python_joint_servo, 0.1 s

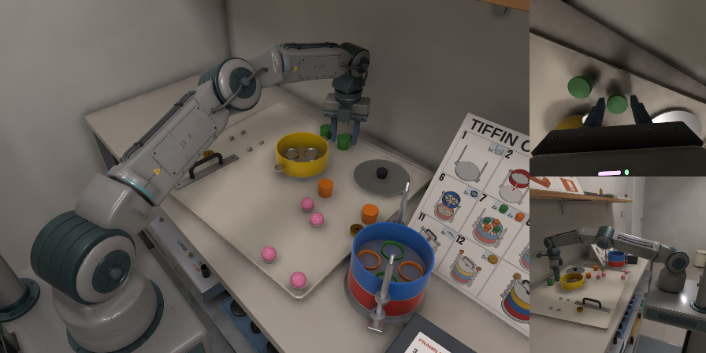R joints -21 69 -34 42 33 76 -34, 757 116 35, 0 0 -100, 53 -85 0, 45. Torso joints 515. Base. Camera 55 -482 668, 45 62 -64, 79 -62 -5
arm.servo_j([-0.360, 1.202, -0.598, 0.730, 0.568, 1.323, -0.600])
arm.gripper.move(0.045)
torso.move(0.515)
base.move(0.000, 0.000, 0.000)

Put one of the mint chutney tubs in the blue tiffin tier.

arm.servo_j([-0.361, 1.200, -0.598, 0.735, 0.568, 1.320, -0.602])
arm.gripper.move(0.042)
